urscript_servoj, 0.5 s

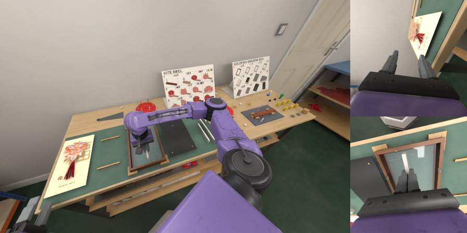R joints 77 50 99 116 -60 -114 127, 437 -157 78, -2 0 -100, 40 92 -1, 7. L joints 93 83 44 123 -81 42 42, 514 263 75, 91 -40 -12, -11 5 -99, 54. Torso joints 707. Base. Head -43 45. Camera 110 -55 623, 52 -48 -71, -68 -73 0
servoj([1.3405, 0.8667, 1.7226, 2.0240, -1.0426, -1.9896, 2.2151]) # right
rq_move(237) # right
servoj([1.6207, 1.4403, 0.7763, 2.1529, -1.4200, 0.7384, 0.7391]) # left
rq_move(108) # left
set_torso([0.707])
set_base([0.000, 0.000, 0.0000])
set_head([-0.7510, 0.7861])

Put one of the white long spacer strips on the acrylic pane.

servoj([1.3274, 0.6314, 1.7007, 1.8366, -1.1093, -1.9660, 2.2486]) # right
rq_move(255) # right
servoj([1.6193, 1.4387, 0.7756, 2.1518, -1.4236, 0.7409, 0.7405]) # left
set_base([0.000, 0.000, -0.0002])
set_head([-0.7498, 0.7858])
